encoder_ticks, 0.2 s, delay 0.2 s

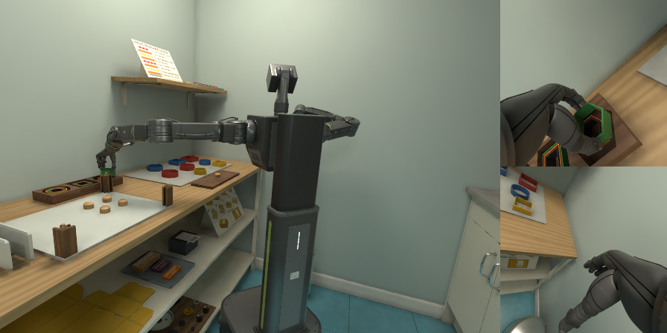R joints 142 84 -120 137 80 -79 54, 406 -286 226, 0 0 -100, 100 0 0, 81, tips 13 -10 103, 18 89 104, 3 90 105, -11 90 102, -24 88 86. L joints 92 92 -101 69 78 -46 25, 425 713 78, 1 0 -100, -75 -66 0, 55, tips 13 -6 104, 20 -74 105, 5 -74 105, -9 -35 47, -18 -35 43. Torso joints 722. Base. Camera -983 678 406, 87 -45 -22, -45 -89 6
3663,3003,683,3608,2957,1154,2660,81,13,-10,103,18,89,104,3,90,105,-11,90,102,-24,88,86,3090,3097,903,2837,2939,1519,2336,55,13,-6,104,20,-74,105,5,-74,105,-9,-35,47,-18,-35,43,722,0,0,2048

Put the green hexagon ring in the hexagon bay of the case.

3663,3003,683,3608,2957,1154,2661,81,13,-10,103,18,89,104,3,90,105,-11,90,102,-24,88,86,3077,3083,898,2785,2962,1540,2311,40,14,-22,103,19,-65,105,5,-69,104,-9,-35,47,-18,-35,43,722,0,0,2048
